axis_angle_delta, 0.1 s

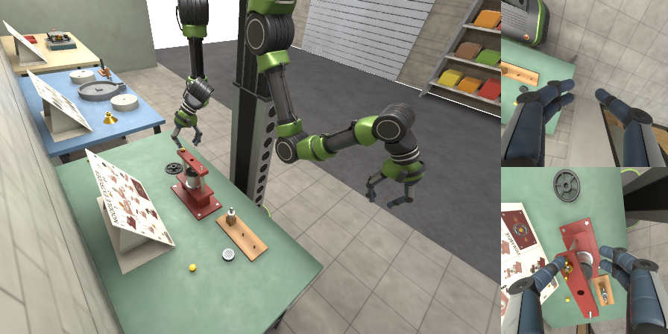R 300 30 255, 1 0 -100, -98 21 -1, 49, tips 0 -36 146, 12 30 147, -12 30 147. L 83 742 381, 0 0 -100, -26 97 0, 30, tips 0 24 146, 12 -23 147, -12 -23 147. Base. Camera 693 789 856, -55 -52 -65, -74 67 9

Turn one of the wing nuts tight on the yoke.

right position: -0.9 0.3 0.1; rotation: -0.41 0.88 -0.25 0.1; gripper: 3.5; thumb: 0.0 0.5 -0.1; index: 0.0 0.0 0.0; middle: 0.0 0.0 0.0
left position: 0.0 0.1 0.0; gripper: 3.0; thumb: 0.0 0.0 0.0; index: 0.0 0.0 0.0; middle: 0.0 0.0 0.0
base: 0.0 0.0 0.0
